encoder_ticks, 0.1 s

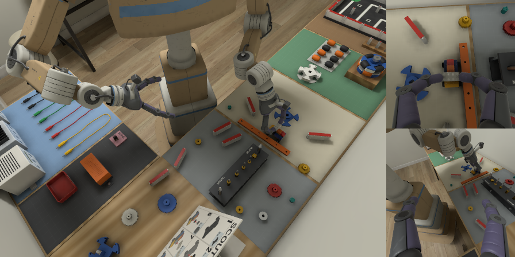R joints 38 45 -42 106 -72 16 136, 304 -117 239, -15 82 -55, 98 8 -16, 126, tips 0 -74 146, 0 74 147. L joints 10 5 -37 87 59 -68 97, 428 263 50, 45 25 -86, 49 -87 0, 28, tips 0 23 130, 0 -21 130. Torso joints 635. Base. Camera 830 -109 865, -52 7 -85, 26 96 -8
2485,2558,1573,3255,1223,2226,3591,126,0,-74,146,0,74,147,2158,2108,1631,3040,2717,1272,3157,28,0,23,130,0,-21,130,635,0,0,2048

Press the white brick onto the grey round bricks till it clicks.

2485,2558,1573,3255,1223,2227,3591,126,0,-74,146,0,74,147,2154,2105,1637,3036,2707,1279,3161,13,0,19,128,0,-16,128,635,0,0,2048
